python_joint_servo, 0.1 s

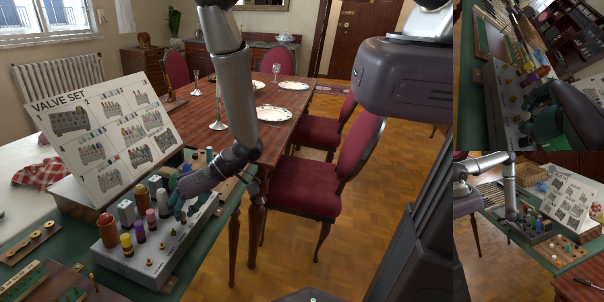R joints -13 93 -9 98 -29 -68 -13, 471 128 96, 33 8 -94, 58 77 27, 18, tips 15 30 124, 24 63 126, 6 64 125, -10 41 65, -21 39 59. Torso joints 966. Base. Camera 183 541 558, 34 -81 -49, -92 -40 2
arm.servo_j([-0.230, 1.625, -0.150, 1.714, -0.506, -1.189, -0.221])
arm.gripper.move(0.018)
arm.move_thumb(0.015, 0.030, 0.124)
arm.move_index(0.024, 0.063, 0.126)
arm.move_middle(0.006, 0.064, 0.125)
arm.move_ring(-0.010, 0.041, 0.065)
arm.move_little(-0.021, 0.039, 0.059)
torso.move(0.966)
base.move(0.000, 0.000, 0.000)

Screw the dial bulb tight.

arm.servo_j([-0.250, 1.674, -0.387, 1.459, -1.121, -1.291, -0.054])
arm.move_thumb(0.014, 0.031, 0.124)
arm.move_ring(-0.010, 0.040, 0.066)
arm.move_little(-0.021, 0.039, 0.060)
torso.move(0.967)
